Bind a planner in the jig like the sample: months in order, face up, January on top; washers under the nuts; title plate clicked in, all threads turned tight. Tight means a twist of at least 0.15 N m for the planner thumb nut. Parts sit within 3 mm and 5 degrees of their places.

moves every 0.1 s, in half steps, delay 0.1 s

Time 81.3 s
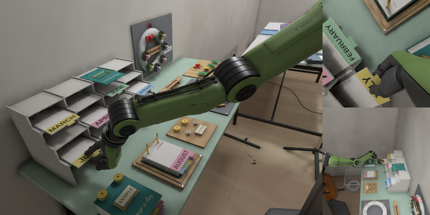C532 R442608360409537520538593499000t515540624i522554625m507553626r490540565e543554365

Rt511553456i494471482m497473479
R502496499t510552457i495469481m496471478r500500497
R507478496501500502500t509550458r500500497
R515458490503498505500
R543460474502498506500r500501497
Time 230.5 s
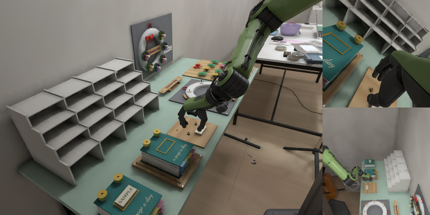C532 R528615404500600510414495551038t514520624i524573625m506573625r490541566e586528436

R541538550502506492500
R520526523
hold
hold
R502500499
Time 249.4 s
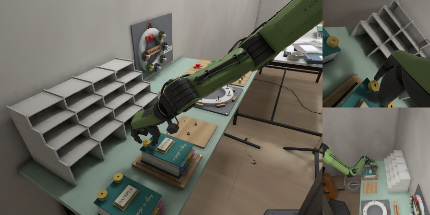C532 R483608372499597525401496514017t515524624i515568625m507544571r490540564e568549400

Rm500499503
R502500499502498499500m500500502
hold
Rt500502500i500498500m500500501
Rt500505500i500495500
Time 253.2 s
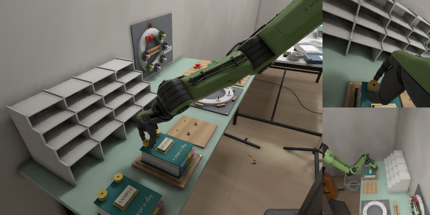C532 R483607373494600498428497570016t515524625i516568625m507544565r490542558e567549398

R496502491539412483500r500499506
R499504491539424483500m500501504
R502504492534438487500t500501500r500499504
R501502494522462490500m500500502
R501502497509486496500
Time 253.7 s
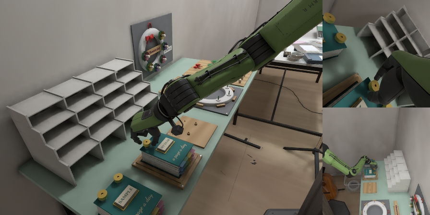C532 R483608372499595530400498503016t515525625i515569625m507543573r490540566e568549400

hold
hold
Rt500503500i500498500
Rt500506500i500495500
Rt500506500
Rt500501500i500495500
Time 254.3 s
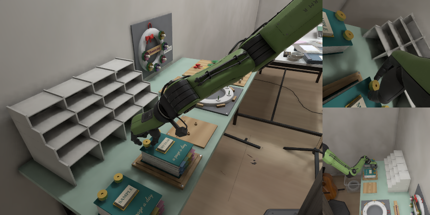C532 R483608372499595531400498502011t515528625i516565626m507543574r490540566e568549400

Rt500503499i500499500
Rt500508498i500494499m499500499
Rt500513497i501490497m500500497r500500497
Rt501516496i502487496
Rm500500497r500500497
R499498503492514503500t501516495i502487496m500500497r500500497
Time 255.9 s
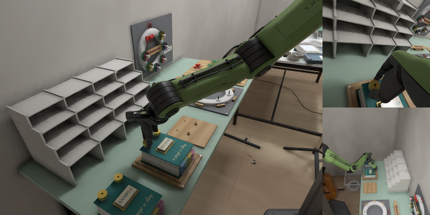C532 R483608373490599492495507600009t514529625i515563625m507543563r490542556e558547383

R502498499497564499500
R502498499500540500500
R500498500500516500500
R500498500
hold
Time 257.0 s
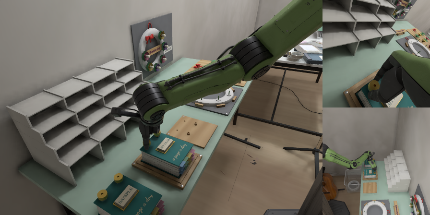C532 R483607373491599492478506597014t514526625i515566625m507544563r490543556e558547383

R499502498511400505500t500496499m500500504r500499503
R498502497517400501500t501498499m500499506r500499505
R496502493524402496500t501500499m500498507r500499506
R496502491534406489500m499500506r500499506
R498502489541412482500m499501505r500499505
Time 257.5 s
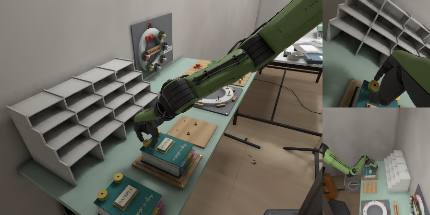C532 R483608373497600506412494548017t515524624i515569626m507542570r490541562e568548400

R499502491541424482500r500499504
R500504493534440487500m500500502
R502502496522462493500m500500502
R502502499
R500500500502498499500
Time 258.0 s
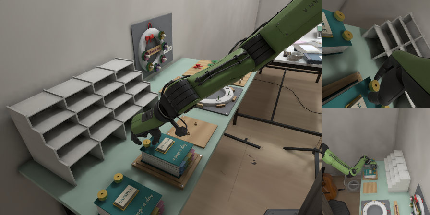C532 R483608372498595531400498502017t515524624i515569626m506543574r490540566e568549400

hold
Rt501501500i500498500
Rt500505500i500494500
hold
Rt500504500i500494500
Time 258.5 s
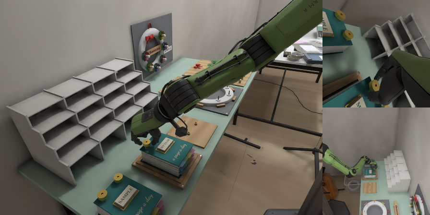C532 R483608372499595531400498502012t515527624i515565626m506543574r490540566e568549400

Rt500499500
Rt501504499i501494498
Rt501509498i501490497m500500497r500500497
Rt501514496i502487495
Rm500500497r500500497
R500498500491514504500i502487496m500500497r500500497
R499498503479534509500m500500497
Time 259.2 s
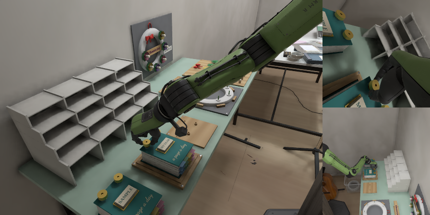C532 R483608373499596528400497506010t515529624i515563625m506543571r490541562e568549400

R502496506470554513500m500500497r500500497
R503498508462570516500m500500497r500501497
R503498508462580516500t502510498i501490497m500500497
R503498505466584513500t503506499i501494499m500500497r500501497
R503498505474588508500t503505499i501495499r500501498
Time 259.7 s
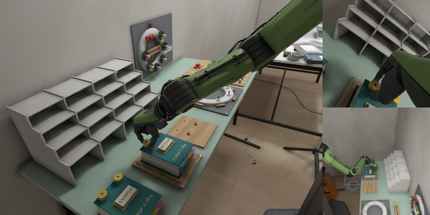C532 R483608373493600496432498573010t514528624i515563625m506544566r490542557e567549398

R504498502483592499500i501494499m500501499r500501500
R502498499488592496500t502506499
R502498499491592497500t501507499i500493498
R502498499494580499500t501508498i501491497
R502498499497564499500t501509498i501490497m500500499r500500499
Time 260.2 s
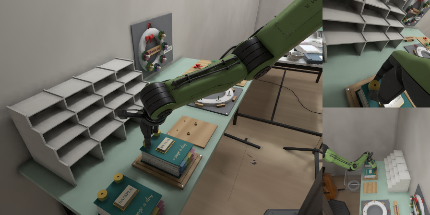C532 R483608373489599493501508600010t515528624i515563625m506544565r490543558e556546380

R502498499500540500500t502511497i502489497m500500498
R500498500500516500500t502512497i502488497r500500498
Rt502509498i501491498
Rt502506499i500495499
Rt502505499m500500501r500500501
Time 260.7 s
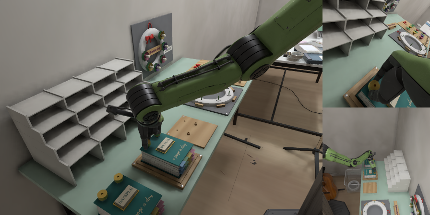C532 R483608373488599494519508598011t515528624i515563626m506544563r490543556e553544375

R500500500500494500500t501503499i501498499r500500501
R500500500500488500500t500501500i501500500m500501500
R500498500501460502500t500499500i500501500m500500499
R500498500503424501500t500497500i500503500r500500499
R500500500508404502500t500496500i500503500
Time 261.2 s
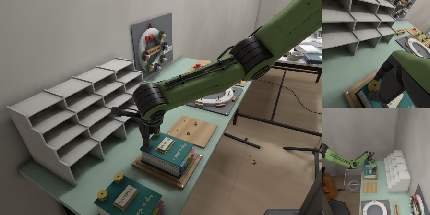C532 R483607373491599492478506597014t515526624i516566626m506545563r490543557e558547383

R499502498512400504500
R498502497517400501500t500499500i500503500m500499504r500499503
R497502495524402496500t500501500m500499506r500498506
R496502493532406491500m500500506r500497507
R496502491541412482500m500500506r500499506
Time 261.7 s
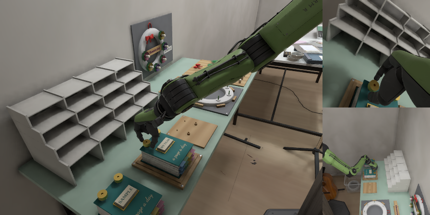C532 R483608373496600506412494548017t515524624i516569626m506543568r490540561e568548400

R499502491541424482500i499500500m500500502r500500504
R501504490534440487500m500500502
R501504494521462491500m500500502r500500502
R502502499509486496500
Rm500500502
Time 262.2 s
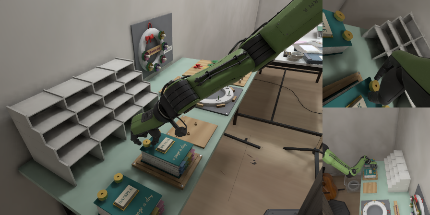C532 R483608372499595531400498502017t515525624i515570626m506543572r490540566e568549400

Rm500500502
Rt500502500i500497500
Rt500505500i500494500
Rt500505500i500494500
Rt500505500i501493500
Rt500499500
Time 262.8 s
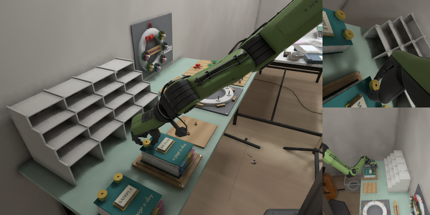C532 R483608372499595531400498502011t515528625i515565626m507543574r490540566e568549399

Rt500505498i501494498r500500499
Rt501510497i501489496m500500497r500500497
Rt502515496i502486495
Ri502487496m500500497r500500497
R500498500491514504500m500500497r500500497
R499496503479534509500t501513496m500500497
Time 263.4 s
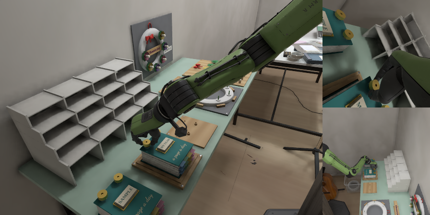C532 R483608373499595530400498504009t515529624i515563625m507543571r490540563e568549400

R502496506470554513500m500500497r500500497
R503496508461570517500
R503496508461580517500m500500497r500501497
R503498505467584512500
R502498503474588505500
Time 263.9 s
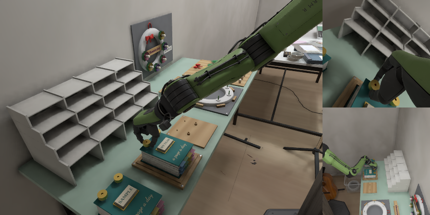C532 R483608373494600498426497567009t514529624i515563625m507544566r490541558e567549398

R501498502481592501500t503513497m500500497r500501498
R503498501486592497500
R502496499491590497500
R502496499494580499500m500501499r500501499
R502498499497566499500
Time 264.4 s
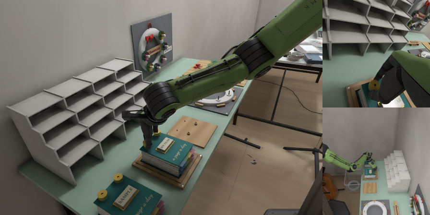C532 R483608373490599492494507600009t514529624i515563625m507544563r490542556e556546380

R502498499500542500500
hold
R500498500500502500500
hold
Rt503513497i501489497
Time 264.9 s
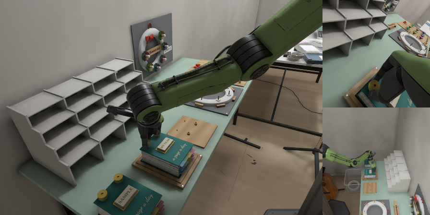C532 R483608373488599494520508598010t514528624i515563625m507545563r490543556e553544375

R499498498500494500500t502506499i501495499
R499498498500486500500t500499500i500501500
R500498500500458500500t500498500i500501500
R500498500503424501500t500497500i500503500
R500500500507404503500t499496500i500503500
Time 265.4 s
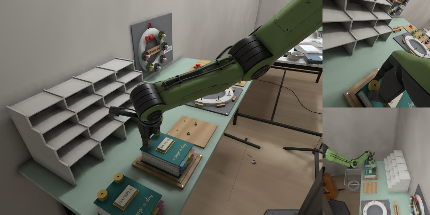C532 R483608373490599492496507600013t515526625i515565626m507545563r490543556e558547383

R499502498511400505500t500497500
R498502497517402501500t500499500i500502500m500499503r500499503
R497502495526404495500m500499507r500498506
R496502493534406489500i500501500m499499508r500498508
R496502491540410485500m499500506
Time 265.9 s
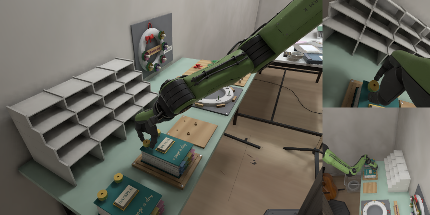C532 R483608373497600506413494548017t514524625i515568626m507543569r490541561e567548400

R499502491539424483500m500500502r500499504
R502504492536440486500m500500502
R501504494522462490500m500500502r500500502
R501502497
R502500499502498499500m500500502
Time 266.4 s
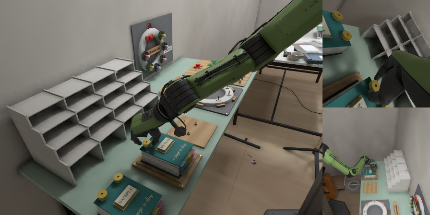C532 R483608372499595531400498502017t514524625i515569626m506543572r490540565e568549399

R500500500500500500500
R500500500
Rt501503500i500497500
Rt501506500i500494500
Ri500494500
Rt500505500i500493500
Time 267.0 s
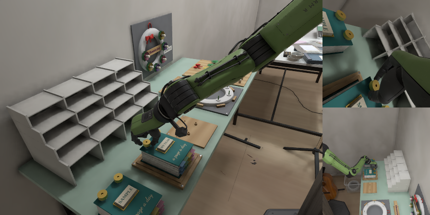C532 R483608372499595531400498502011t515528625i515565626m506543574r490540566e568549399

Rt500502499i500497499
Rt500507498i501492498m500501499r500500499
Rt501512497i502488496m500500497r500500497
Rt501514496i502486495
Ri502487496m500500497r500500497
R501498502491514504500t501515496i502486496m500500497r500500497
R499496503479534509500t501514496m500500497
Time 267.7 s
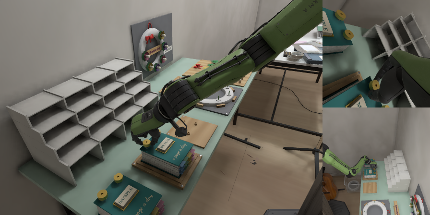C532 R483608372499596528400497506009t515529624i515563626m507544570r490540562e568549400

R502496506467556512500m500500497r500500497
R503496508461574517500
R503498508461584517500m500500497r500501497
R503498505466590513500
R502498503474594505500
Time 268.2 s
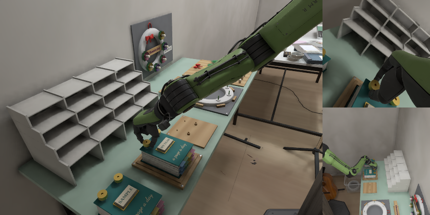C532 R483608373494600497429498570009t514529624i515563626m507544566r490541558e566549397

R503498501483596499500m500500497r500501498
R503498501488596496500
R503498498492596498500
R503496498496586501500m500501499r500501499
R502498499499568498500
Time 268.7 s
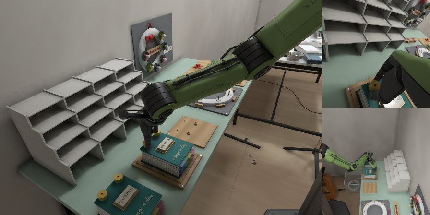C532 R483608373489599492502508600009t514529624i515563626m507544563r490542556e555546378

R500498500499542498500
R502498499500518500500
Rt504514497i502487496
R500498500
Rt503513497i502489497
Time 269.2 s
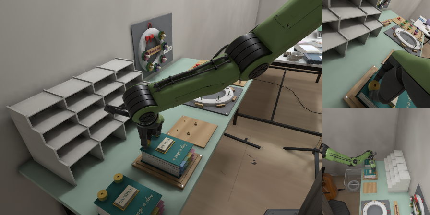C532 R483608373488599496528508596010t514528625i515562626m507545563r490543556e551542373

R499498498500494500500t501506499i501495499
R499498498500486500500t499500500i500501500
R500498500500456500500t499498500i499502500
R498500501501420502500t499497500i499503500
R499500503506400501500t500496499i500503499
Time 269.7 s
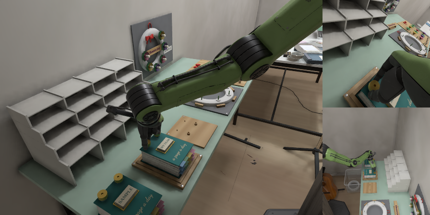C532 R483608373489599493504508600013t514526625i515565626m507545563r490543556e557547381

R500500500509394503500i500505499m500500502r500499503
R498502497516396502500t501500500i500503500m500499507r500497506
R497502495524398496500m500499509r500498508
R494500492534400489500m500499507r500498506
R498502489542406484500m500499504r500500504
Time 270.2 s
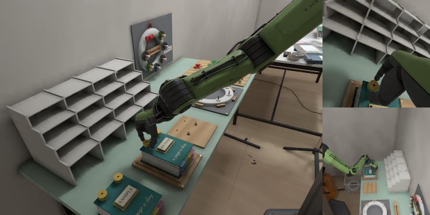C532 R483608373496600502419496558017t515524625i515569626m507543570r490540562e567548399

R498504489541420482500m499500502r500500503
R500504493536436486500m499500502
R501502494523460492500
Rm500501502
R502502499502498499500
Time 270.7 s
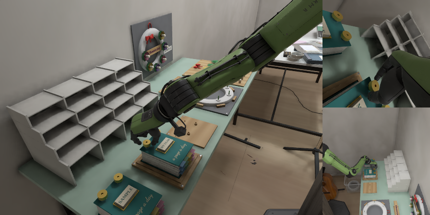C532 R483608372498595531400498502016t515525625i515569626m506543573r490540566e568549400

hold
Rt500503500i500497500
Rt500507500i500493500
hold
Rt500503500i500493500
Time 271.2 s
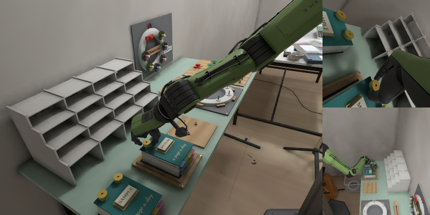C532 R483608372499595531400498502011t515528625i515565626m506544574r490540566e568549399

Rt501504499i501495499
Rt501509497i502491497m500500498r500500499
Rt501514496i502487495m500500497r500500497
Rt501516495i502486495
Rt501515496m500500497r500500497
R500498500491514504500m500500497r500500497
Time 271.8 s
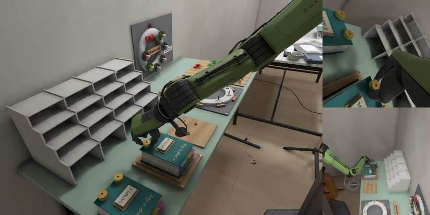C532 R483608373499595531400498502009t515529624i515563625m506544572r490540563e568549400

R499496503479534509500m500500497
R501496504467556512500t502514496m500500497r500500497
R502496506461574517500
R503496508461584517500t504514496m500500497r500501497
R503498505466590513500
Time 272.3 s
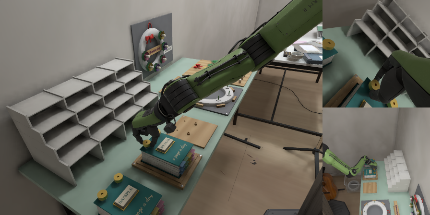C532 R483608373497600506413495549009t513529624i515563625m506544568r490541559e567549399

R502498503474594505500m500500497r500501498
R501498502483596499500
R502496499488596496500m500500497r500501498
R501496497492596498500
R501496497496586501500
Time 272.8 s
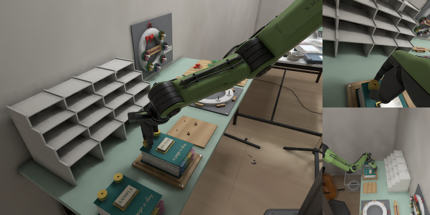C532 R483608373491599492484507598010t514529624i515563625m507544564r490542556e557547382

R501498497499570498500
R500498500500544500500
R500496500500518500500
hold
hold
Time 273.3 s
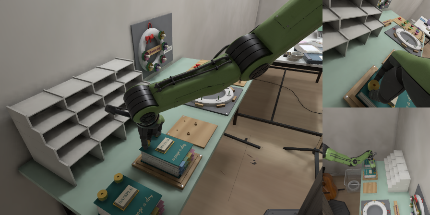C532 R484608373488599496528508596010t514529624i515562625m507544563r490542556e551543373

R500498500500492500500t504514496i501489497m500501500r500501500
R500498500500480500500t502506499i501495499
R498498501500446500500t499500500i500501500m500499500r500499500
R498498501503412501500t499498500i500501500m500499500r500499500
R498498501507396503500t499497500i500502500
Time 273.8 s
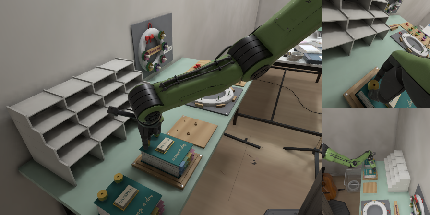C532 R483608373490599493499507600011t514528625i515564626m507544563r490543556e558547383

R499502498512394504500t499496500i500503500
R498502497519396499500
R497502492526398495500t500498500m500500504r500499504
R496502491535402488500t501500500i500502500m500499506r500499505
R497504492544410483500m500501507r500499505
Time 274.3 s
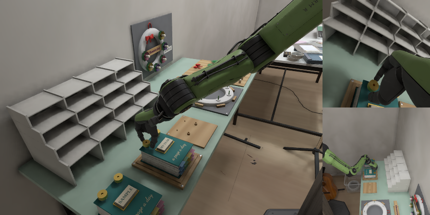C532 R483608373496600504416495553017t513524625i515567625m507544565r490541558e568548400

R499504491541424482500m500500506r500499506
R502504492532442486500m500500505r500499505
R501502494519468492500
Rr500500502
Rm499500502
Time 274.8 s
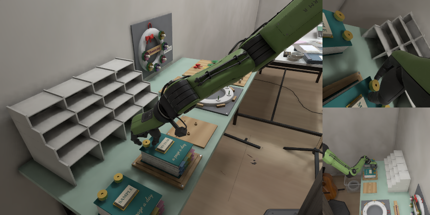C532 R483608372499595531400498502017t514524625i515569626m507543573r490540565e568549399

hold
Rt501506500i500495500
Rt501507500
Ri500494500
Rt500506500i500499500
Rt500505498i500494498m500501500
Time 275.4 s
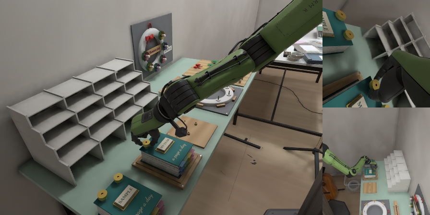C532 R483608372499595531400498502010t515530625i515566626m506543574r490540566e568549399

Rt501510497i501489497m500500498r500500498
R500500500498502501500t501513495i502485495m500500497r500500497
R499498503489520505500i502486496m500500497
R499496506475540509500i502486496m500500497r500500497
R499496506464562514500t502513496m500500497r500500497
R502496506459578518500t502510498i501492498m500500497
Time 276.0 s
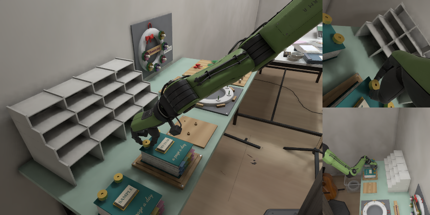C532 R483608373499599514405494531009t513529624i515564625m506543570r490540561e568549400

R503496508462586516500t503509498i501493498m500500497r500500497
R503498505468590509500t503510498i501492498m500500497
R502498503476594504500t503512497i501491497m500500497r500501497
R503498501484596498500t503514496i502489497m500500497
R502496499488598496500t503515496i502488497m500500497
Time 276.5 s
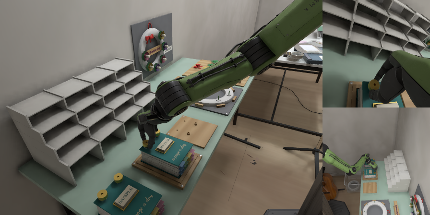C532 R483608373491599491472506596009t514529624i515563625m506544565r490541557e562549389

R501496497493596497500i502489497m500501498r500501499
R501498497497582499500t504515496
R499498498500562500500m500501499r500501499
R500498500500534500500
hold
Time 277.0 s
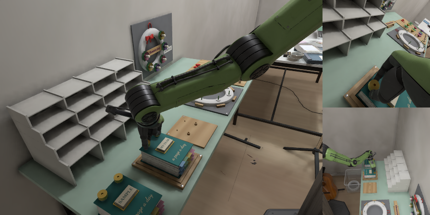C532 R483608373488599495527508596009t513529624i516563625m506545563r490542556e551543373

R498498501
hold
Rt504511498i501492498r500501500
R498498501500494500500t501504499i500497499r500501500
R498498501500480500500t500499500i500501500r500499500
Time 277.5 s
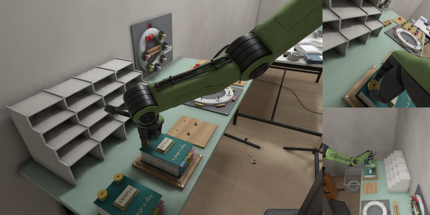C532 R483608373488599495526508596010t514529625i516563625m506545563r490543556e552543373

R498498501500446500500t500498500i500502500r500499500
R498500501503412501500t500497500i500503500
R500500500507396503500t500497500i500503500
R499502498512394504500i500502500
R498502497519396499500i500501500m500499503r500499502
